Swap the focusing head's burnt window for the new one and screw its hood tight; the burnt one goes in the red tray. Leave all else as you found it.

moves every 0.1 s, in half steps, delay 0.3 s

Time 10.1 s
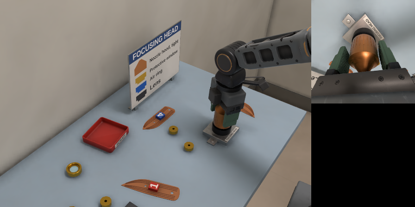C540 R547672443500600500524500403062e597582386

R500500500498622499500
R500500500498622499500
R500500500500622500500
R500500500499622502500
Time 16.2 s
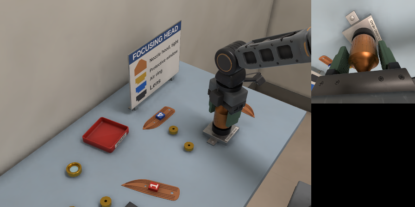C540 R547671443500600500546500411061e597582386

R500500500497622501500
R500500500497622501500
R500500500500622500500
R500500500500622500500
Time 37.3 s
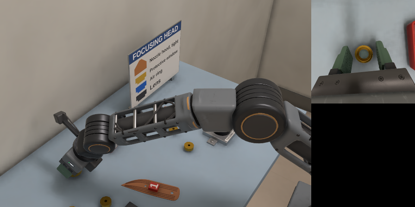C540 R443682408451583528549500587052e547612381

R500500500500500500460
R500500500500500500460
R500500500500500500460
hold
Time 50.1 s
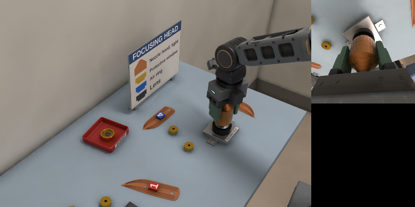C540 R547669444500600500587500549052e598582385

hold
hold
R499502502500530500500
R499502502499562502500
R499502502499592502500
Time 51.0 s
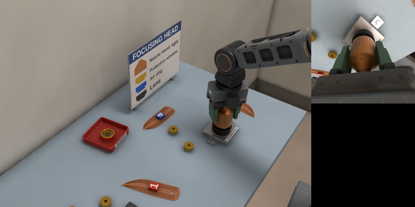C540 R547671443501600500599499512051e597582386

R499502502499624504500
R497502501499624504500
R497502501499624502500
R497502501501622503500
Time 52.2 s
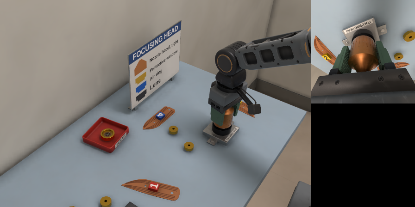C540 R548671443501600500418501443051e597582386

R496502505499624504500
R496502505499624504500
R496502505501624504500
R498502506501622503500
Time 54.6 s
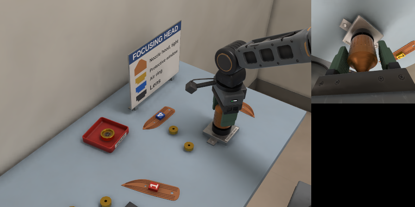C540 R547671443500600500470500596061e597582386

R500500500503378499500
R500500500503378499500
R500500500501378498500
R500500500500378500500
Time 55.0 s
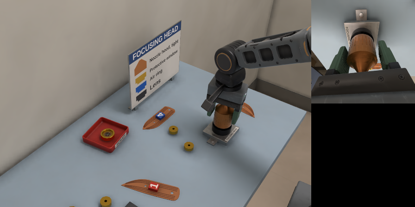C540 R547671443500600500412500547061e597582386

R500500500500378500500
R500500500503378499500
R500500500503378499500
R500500500500378500500
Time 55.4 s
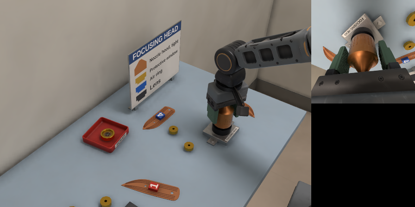C540 R547671443500600500413500451061e597582386

R500500500500378500500
R500500500503378499500
R500500500503378499500
R500500500503378499500
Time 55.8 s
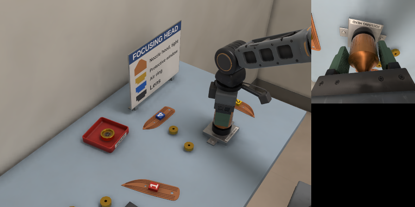C540 R547671443500600500483500402061e597582386

R500500500501378498500
R500500500501378498500
R500500500500378500500
R500500500502378501500
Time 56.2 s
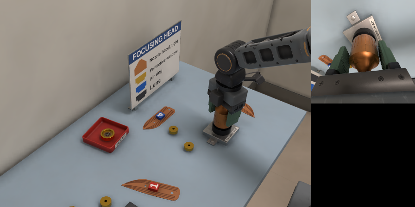C540 R547671443500600500566500425061e597582386

R500500500502382501460
R500500500501398498460
R500500500501426498460
R500500500500484500460
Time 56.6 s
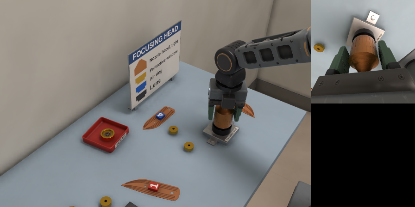C540 R547671443500600500600500503061e597582386

R500500500499542502490
R500500500499588502490
R500500500499612502490
R498500499499622502500
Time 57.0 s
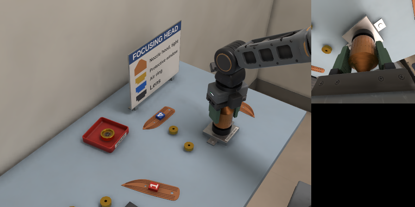C540 R547671443501600500593499536051e597582386

R498500499499622504500
R498500499499622504500
R497500501499622504500
R496500501499622502500
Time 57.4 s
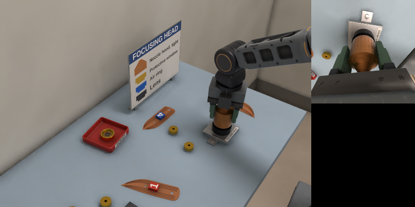C540 R548671443501600500595499469051e597582386

R496500501499622502500
R495500503499622502500
R495500503499622502500
R495500503499622502500
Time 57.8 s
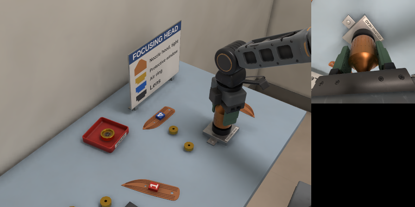C540 R548671443501600500525499403051e597582386

R497500503499622502500
R496500505499622502500
R496500505499622502500
R496500505499622502500
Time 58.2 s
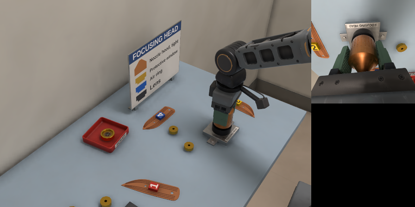C540 R548671443501600500441500419051e597582386

R496500505499622504500
R496500505499624504500
R498500506499624504500
R498500506501622504500
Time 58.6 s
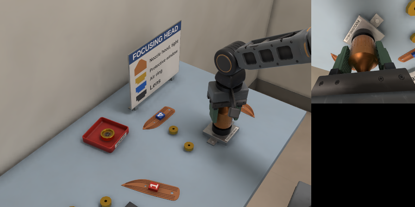C540 R548671443501600500400501494051e597582386

R498500506501622503500
R500500506501622503500
R501500504501622503500
R501500504501622503500
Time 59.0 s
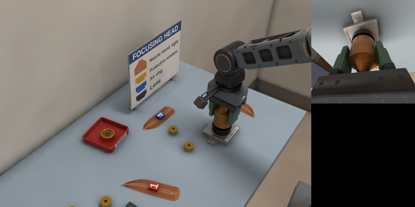C540 R547671443501600500425501566051e597582386

R501500504501620503500
R501500503501604503500
R501500503501580503500
R501500503500546500500
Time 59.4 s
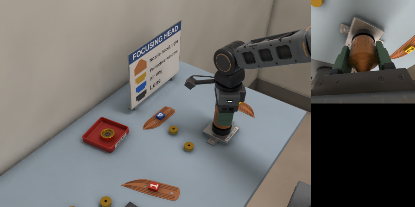C540 R547671443501600499515500599051e597582386

hold
R501500503500502500500
hold
R501500503500500500510
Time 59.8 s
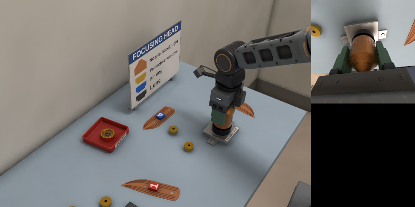C540 R547671443500600500559500580051e597582386

hold
R501500503500492500500
R500500500500468500500
R500500500500440500500
R500500500502410501500
R500500500502390501500
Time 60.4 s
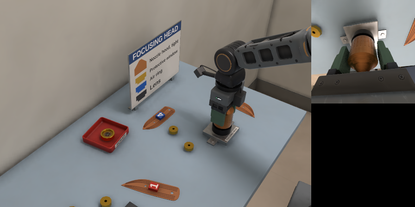C540 R547671443500600500560500580057e597582386

R501500498501380498500
R500498500501378498500
R499500502502378501500
R500500500502378501500
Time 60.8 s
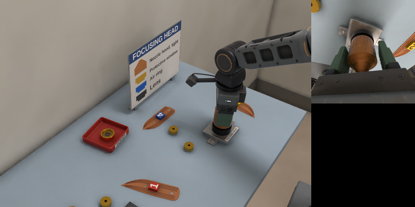C540 R547671443500600500502500600061e597582386

R500500500501378498500
R500500500501378498500
R500500500501378498500
R500500500502380501500
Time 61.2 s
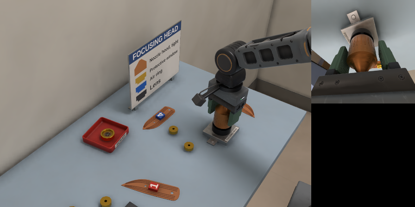C540 R547671443500600500424500565061e597582386

R500500500502378501500
R500500500501378498500
R500500500501378498500
R500500500503378499500
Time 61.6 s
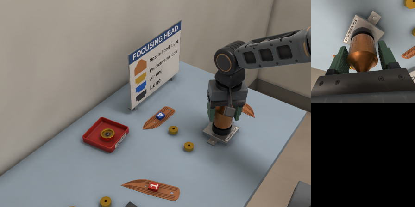C540 R547671443500600500402500482061e597582386

R502500501502378501500
R500500500500378500500
R500500500501378498500
R500500500503378499500
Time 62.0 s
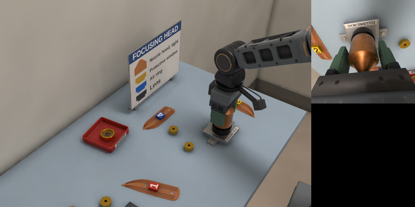C540 R547671443500600500452500412061e597582386

R500498500503378499500
R500500500503378499500
R500500500500378500500
R500500500500378500500
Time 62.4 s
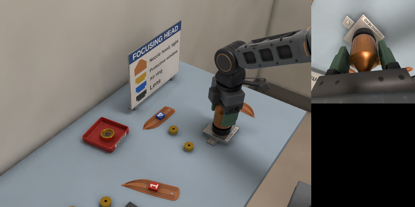C540 R547671443500600500538500407061e597582386

R499500502503378499500
R500500500503382499460
R501500498500398500460
R500500500500426500460
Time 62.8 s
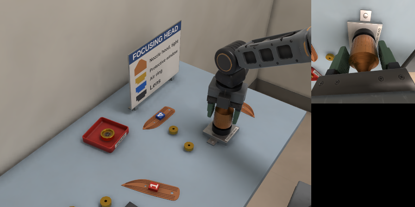C540 R547671443500600500596500471061e597582386

R500500500500484500500
R500500500500542500500
R500500500500588500460
R500500500499612502490
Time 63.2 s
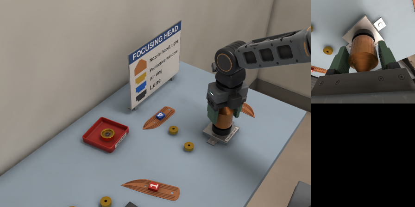C540 R547671443500600500591500542061e597582386

R498500499497620501490
R498500499497622501490
R498500499499622502500
R497500501499622502500
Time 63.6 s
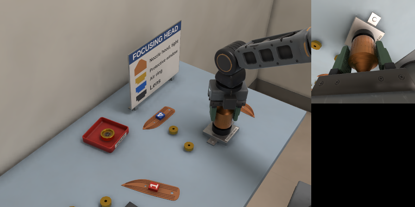C540 R548671443500600500600500491052e597582386

R496500501499622502500
R496500501499622502500
R495500503499622502500
R495500503499622502500
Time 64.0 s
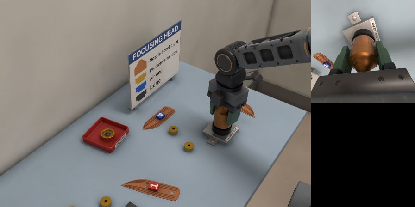C540 R548671443501600500565499424052e597582386

R495500503499622504500
R494500504499622504500
R496500505499622502500
R496500505499622502500
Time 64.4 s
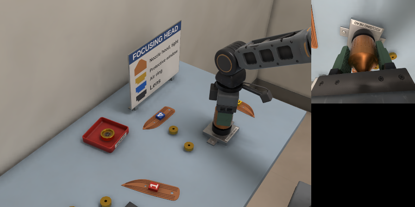C540 R548671443501600500470500404052e597582386

R496500505499622502500
R496500505499622504500
R496500505499622504500
R498500506499624504500
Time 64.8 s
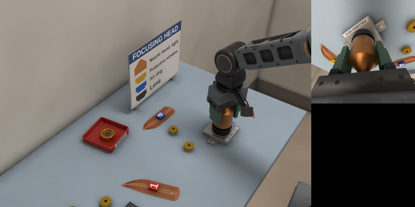C540 R548672443501600500407501462052e597582386

R498500506501624504500
R498500506501622503500
R500500506501622503500
R501500504501622503500
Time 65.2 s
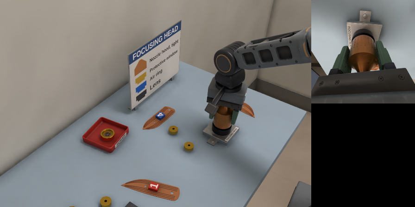C540 R547672443501600499412501548052e597582386

R501500504501622503500
R501500504501618503500
R501500503501604503500
R501500503499580502500
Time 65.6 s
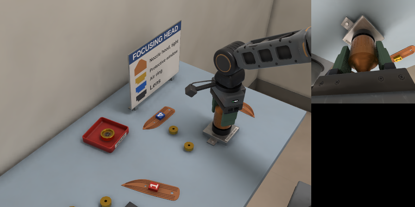C540 R547672443501600499482501598052e597582386

R501500503500546500500
hold
hold
R501500503500500500500
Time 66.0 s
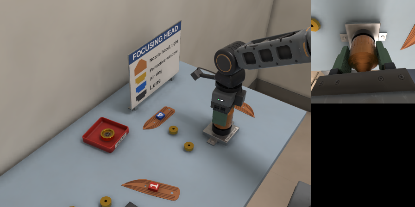C540 R547672443500600500553500585052e597582386

R501500503500500500510
hold
R501500503500494500500
R501500503500472500500
R500500500500448500500
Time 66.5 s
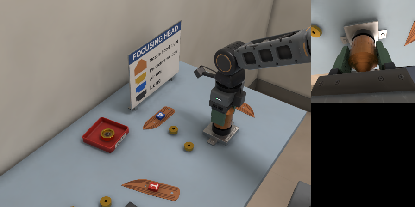C540 R547672443500600500560500580052e597582386

R499500497500422500500
R500500500502404501500
R500500500502396501500
R500498500501394498500
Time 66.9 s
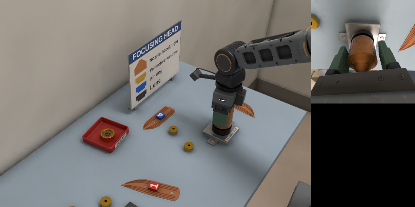C540 R547672443500600500543500590062e597582386

R500498500501394498500
R500500500500394500500
R500500500500394500500
R500500500503394499500
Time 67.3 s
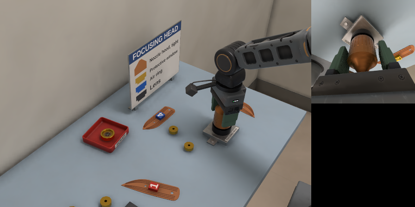C540 R547671443500600500463500593062e597582386

R500500500503394499500
R500500500500394500500
R500500500500394500500
R500500500500396500460
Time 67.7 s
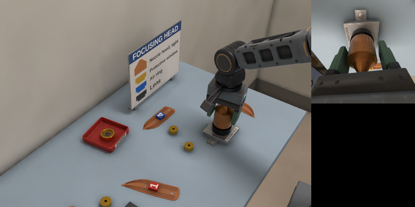C540 R547671443500600500413500549062e597582386

R500500500503412499460
R499500502503436499460
R500500500500486500460
R500500500498536499490
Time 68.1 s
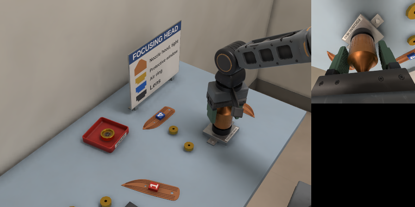C540 R547671443500600500406500467060e597582386

R500500500497574501490
R500500500499594502490
R500500500499602502500
R498500499499604502500
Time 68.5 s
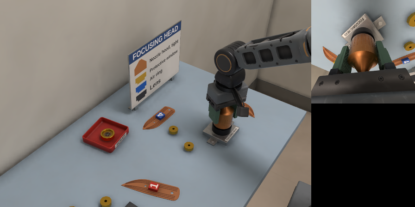C540 R547672443501600500406501467052e597582386

R498500499499604502500
R498500499499602504500
R496500501499586504500
R496500501499568502500
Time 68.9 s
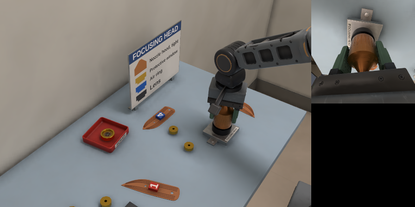C540 R548672443501600500408501540052e597582386

R496500501501540503500
hold
hold
hold
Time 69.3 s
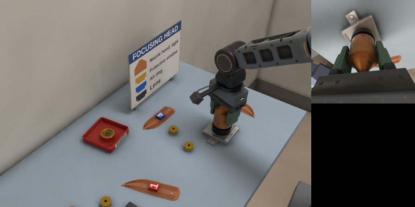C540 R548672443501600500441501581052e597582386

R496500501501514503500
R496500501501532503500
R496500501501548503500
R495500503501556503500
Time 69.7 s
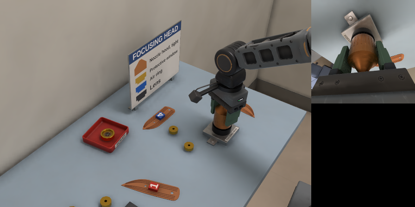C540 R548672443501600500447501585052e597582386

R495500503501552503500
R495500503501542503500
R497500503501526503500
hold
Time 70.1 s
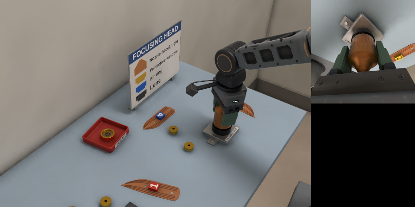C540 R548672443501600500479500598052e597582386

hold
R500500500500500500500
hold
hold
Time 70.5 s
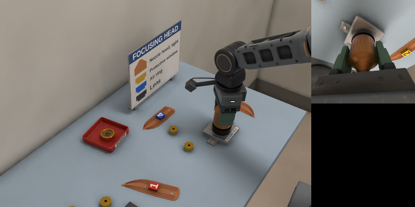C540 R547672443501600499493501600051e597582386

hold
R500500500500500500524
hold
hold
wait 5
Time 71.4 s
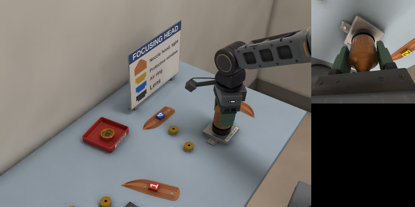C540 R547672443501600499493501600059e597582386

hold
R499484502502502501500
R499464504
R500438500
R503418499501500503500
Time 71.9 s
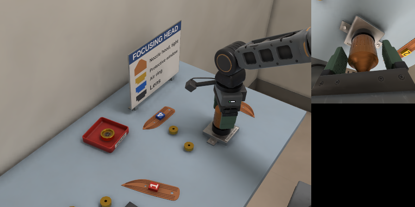C540 R547672443501600499493501600075e597582386

R508410490510500509500
R516418484518500516500
R519430479523500520500
R517440480523500520500
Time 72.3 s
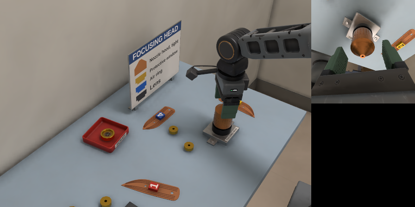C540 R547660443500600501494499600075e601581382

R514456483517500514500
R509472490510500509500
R503488497504500506500
R501496498
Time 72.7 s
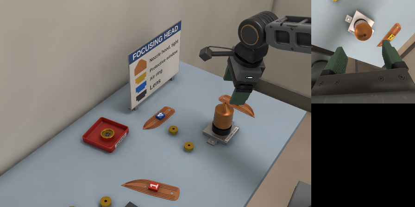C540 R551644439486598516495483599075e613580368

hold
hold
hold
hold
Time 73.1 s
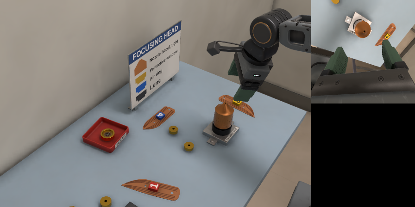C540 R552640438482596521496478598075e617581364

hold
hold
hold
hold
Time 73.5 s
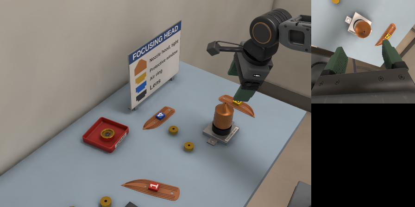C540 R552640438482596520496479598075e617581364

hold
hold
hold
